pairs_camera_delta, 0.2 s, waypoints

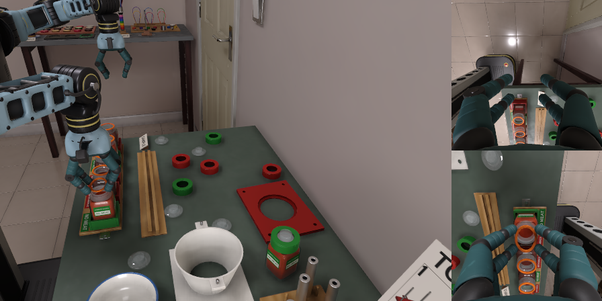R -277 69 715, -2 86 51, -97 11 -22, 26, tips 19 -22 131, 19 20 131, -19 20 131, -19 -23 132. L -372 -263 1120, -2 86 51, 97 -10 20, 42, tips 19 29 131, 19 -30 131, -19 -29 131, -19 29 131. Base. Camera 538, 2 -86 -51

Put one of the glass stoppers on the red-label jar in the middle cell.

R: position x=+0 y=+8 z=+5 grip=+1 thumb thumb_x=+0 thumb_y=+0 thumb_z=+0 index index_x=+0 index_y=+0 index_z=+0 middle middle_x=+0 middle_y=+0 middle_z=+0 ring ring_x=+0 ring_y=+0 ring_z=+0 | L: position x=+0 y=+0 z=+0 grip=-1 thumb thumb_x=+0 thumb_y=+0 thumb_z=+0 index index_x=+0 index_y=+0 index_z=+0 middle middle_x=+0 middle_y=-1 middle_z=+0 ring ring_x=+0 ring_y=+0 ring_z=+0 | base forward=+0 left=+0 turn_left=+0.0
